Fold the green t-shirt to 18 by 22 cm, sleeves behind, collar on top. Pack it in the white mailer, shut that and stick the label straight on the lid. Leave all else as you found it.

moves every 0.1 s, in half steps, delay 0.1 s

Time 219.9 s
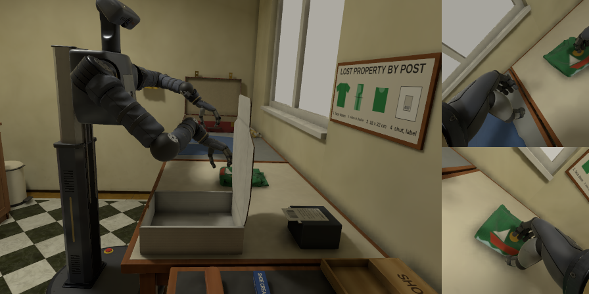C513 R505594559520598500598480501048t515515624i521578625m504578625r487579622l472581610e458556478 L488560625514599499401514507046t515484624i521422625m504422625r488422622l472420610e404506688

R503512498500498496500
R503512498
R503510498501500497500
R503510501501500497500
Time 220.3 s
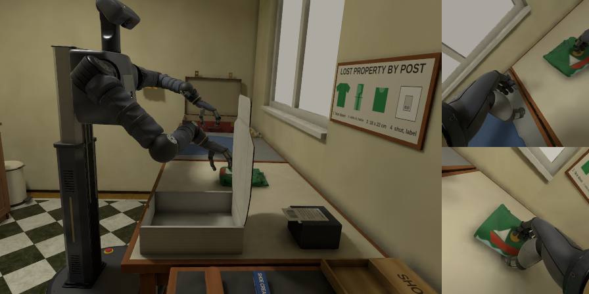C513 R506596558523597500597477502051t515514624i521580625m504580626r487581622l472583610e457557477 L488560625514599499401514507046t515484624i521422625m504422625r488422622l472420610e404506688

R503510501501500497500
R502510499
R500512500
R500512500e502498499
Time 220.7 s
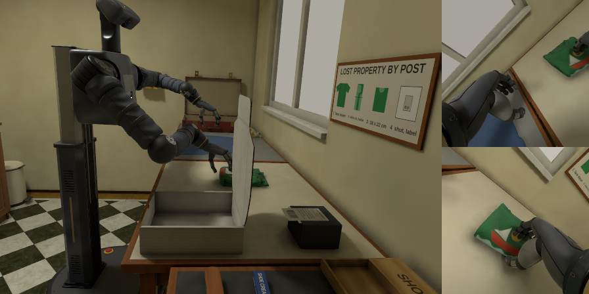C513 R507598558524597501597476502051t515513624i521580625m504580626r487581622l472583610e456558477 L488560625514599499401514507046t515484624i521422625m504422625r488422622l472420610e404506688

R500510500501500497500
R502510499
R500512500
R500512500
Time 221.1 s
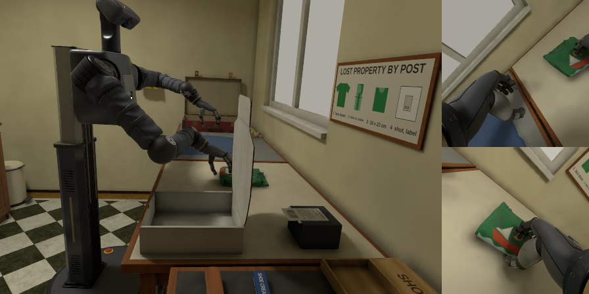C513 R507601558525597501597475502051t515513624i521580625m504580626r487581622l472583610e456558477 L488560625514599499401514507046t515484624i521422625m504422625r488422622l472420610e404506688

R500510500
R500510500
R500512500
R500512500
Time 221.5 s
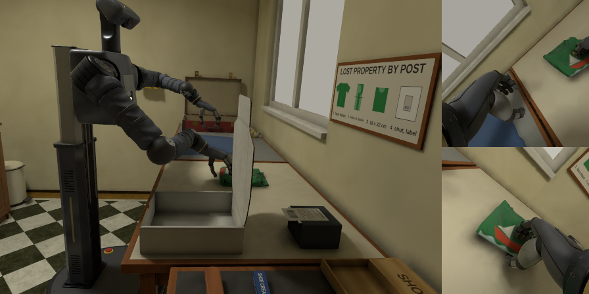C513 R507603558525597501597475502051t515513624i521580625m504580626r487581622l472583610e455559478 L488560625514599499401514507046t515484624i521422625m504422625r488422622l472420610e404506688

R500510500
R500508500
hold
R500504500
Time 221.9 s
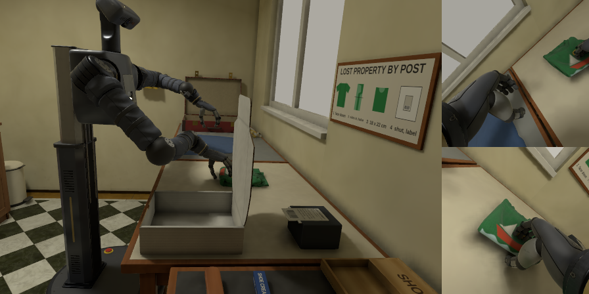C513 R507605559525597501597475502051t515514624i521580625m504580626r487581622l472583610e455560478 L488560625514599499401514507046t515484624i521422625m504422625r488422622l472420610e404506688

hold
R500504500499500498500
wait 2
Rt501503500i500497500m500497500r500498500l500499500
R503504498501500497500t501506500m500498500r500494500l500494500
R505504497500500496500t501516498i499492499m500496499r500494500l500494500
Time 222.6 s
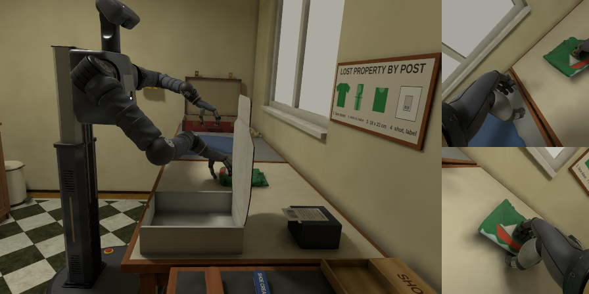C513 R507605559526597501597474502051t514514624i521579625m504580626r487580622l472583610e455560478 L488560625514599499401514507046t515484624i521422625m504422625r488422622l472420610e404506688

R505504497499502494500t502524495i499488498m500493498r500494500l500494500
R504502500500502493500t502526493i499485497m501491498r500495500l500495500
R504502500500500493500t502523492i500486497m501490498r500494500l500494500
R506504499500500493500t501514495i500489498m500492499r500494500l500494500
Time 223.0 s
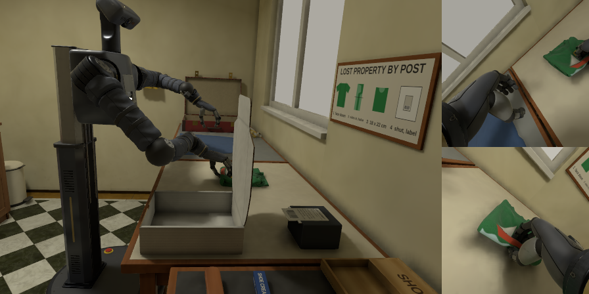C513 R508606558530595500595470501011t517541619i520564623m504570624r487572622l472574610e454561478 L489560625514599499401514507046t515484624i521422625m504422625r488422622l472420610e404506688

R506506499500500493500t500506499m500494500r500494500l500494500
R504506500500500493500t500501501i500494499r500494500l500494500
R504506500501500495500t500499502i500495500m500497501r500495500l500495500
R504506500500500496500t499497502i500497500r500496500l500496500
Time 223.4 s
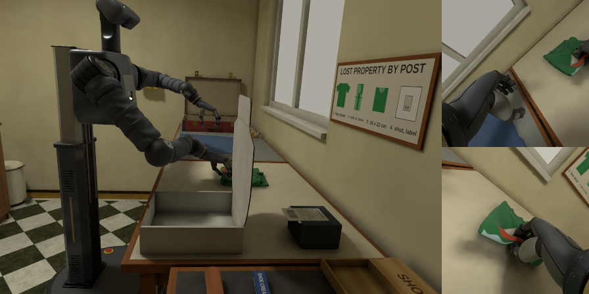C513 R510606558535594501594465501002t517545619i521562623m504564624r487565622l472567610e454561478 L488560625514599499401514507046t515484624i521422625m504422625r488422622l472420610e404506688

R504504500499500494500t499495502i500499500m500499500r500498500l500498500
R503502501500500493500t499491503i500501500m500500501r500501500l500501500
R503504501501500495500t499487504i500503501m500501501r500503500l500503500
R504504500501500495500t499491503i500502501m500500501r500501500l500502500
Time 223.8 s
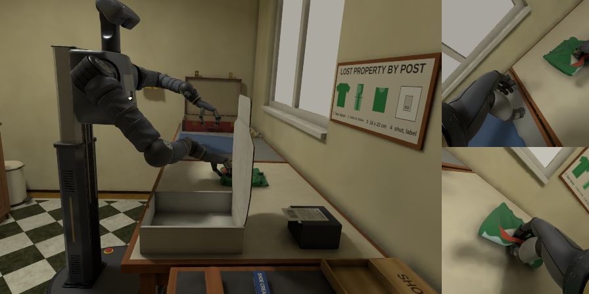C513 R511607558539592501592461501007t516540621i521561624m504563624r487562622l472564610e453562478 L488560625514599499401514507046t515484624i521422625m504422625r488422622l472420610e404506688

R503504498499500494500t500498501r500496500l500496500
R503506498499500494500t501506499i500496499m500498499
R503508498499500494500t501516495i500491497m500495498
R503506498500500493500t502522491i500488496m500493497r500498500
